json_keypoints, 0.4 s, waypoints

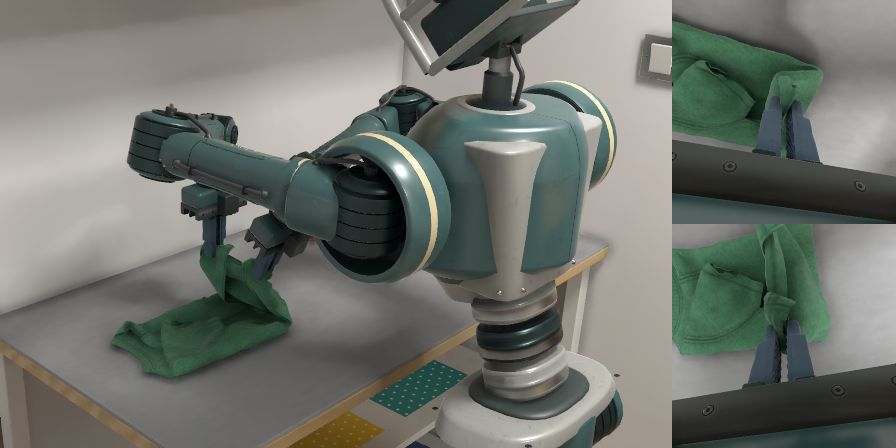R 405 58 905, 45 1 -89, 3 -100 0, 8. L 532 54 903, 3 0 -100, 2 -100 0, 7. Base. Camera -606 1021 1545, 62 -70 -37, -74 -67 4
{"right": {"points": [351.3, 56.8, 1011.7, 405.1, 71.6, 904.5, 405.8, 44.0, 904.6]}, "left": {"points": [528.7, 53.9, 1022.6, 532.8, 40.5, 902.7, 532.1, 67.1, 902.6]}, "base": [0.0, 0.0, 0.000]}

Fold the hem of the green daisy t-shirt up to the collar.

{"right": {"points": [351.4, 56.6, 1011.6, 405.2, 71.2, 904.4, 405.9, 43.9, 904.5]}, "left": {"points": [529.0, 53.7, 1022.4, 533.1, 40.0, 902.5, 532.4, 67.1, 902.4]}, "base": [2.2, 55.3, 0.001]}
